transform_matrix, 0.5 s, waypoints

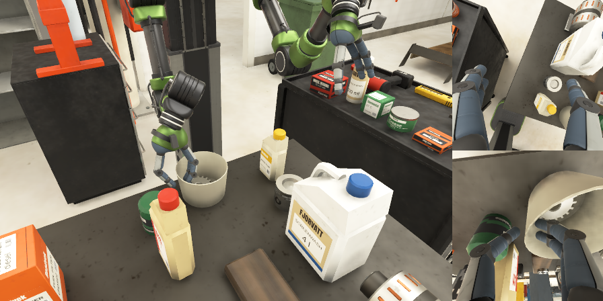R 590 -341 1058, 33 0 -94, 0 100 0, 24, tips 0 -21 146, 12 20 147, -12 20 147. L 714 80 1294, 42 7 -90, 29 -95 6, 126, tips 0 75 145, 12 -74 147, -12 -74 147. Camera 1165 -509 1601, -70 37 -61, 48 88 -1
right matrix: -0.942 -0.003 0.335 0.590 -0.003 1.000 -0.001 -0.341 -0.335 -0.002 -0.942 1.058; gripper: 0.024; thumb: 0.000 -0.021 0.146; index: 0.012 0.020 0.147; middle: -0.012 0.020 0.147
left matrix: 0.857 0.292 0.424 0.714 0.289 -0.955 0.073 0.080 0.426 0.059 -0.903 1.294; gripper: 0.126; thumb: 0.000 0.075 0.145; index: 0.012 -0.074 0.147; middle: -0.012 -0.074 0.147

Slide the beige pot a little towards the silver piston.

right matrix: -0.942 -0.003 0.336 0.590 -0.003 1.000 -0.001 -0.342 -0.336 -0.002 -0.942 1.054; gripper: 0.003; thumb: 0.000 -0.010 0.146; index: 0.012 0.009 0.147; middle: -0.012 0.009 0.147
left matrix: 0.858 0.292 0.424 0.714 0.289 -0.955 0.074 0.079 0.426 0.059 -0.903 1.294; index: 0.012 -0.073 0.147; middle: -0.012 -0.073 0.147
